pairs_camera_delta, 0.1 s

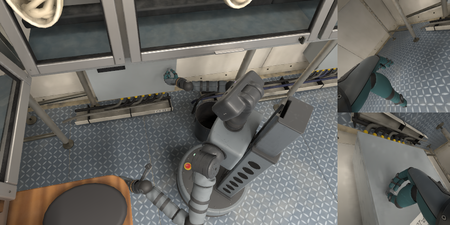R 9 -266 1505, -19 -85 50, -71 47 52, 13, tips 15 34 123, 24 62 125, 6 62 124, -10 40 65, -21 39 59. L -231 377 1202, -17 47 87, 94 34 1, 96, tips 15 12 123, 21 -106 124, 4 -106 125, -13 -107 122, -28 -104 102. Camera 1642, 3 -51 -86

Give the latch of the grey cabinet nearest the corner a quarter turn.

R: position x=-1 y=-4 z=+3 rotation rx=-0.1 ry=-0.1 rz=-0.1 grip=+8 thumb thumb_x=-1 thumb_y=-5 thumb_z=+1 index index_x=+0 index_y=+3 index_z=+1 middle middle_x=+0 middle_y=+2 middle_z=+1 ring ring_x=+0 ring_y=+0 ring_z=+1 little little_x=+0 little_y=+0 little_z=+1 | L: position x=+0 y=+0 z=+0
